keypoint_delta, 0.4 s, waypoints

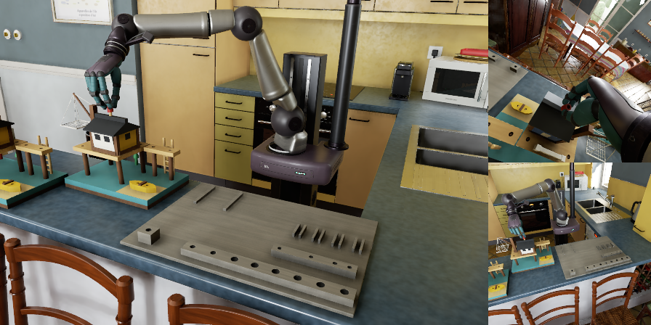R -354 248 1045, 9 98 -16, -44 -10 -89, 10, tips 15 33 125, 24 56 126, 6 59 126, -10 40 66, -21 39 59. Base. Camera 496, 1 36 93, 100 -3 0

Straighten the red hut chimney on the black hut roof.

R509500483481500520490505536t501509497i499496498m500494497r500500495l500500497 B500500500
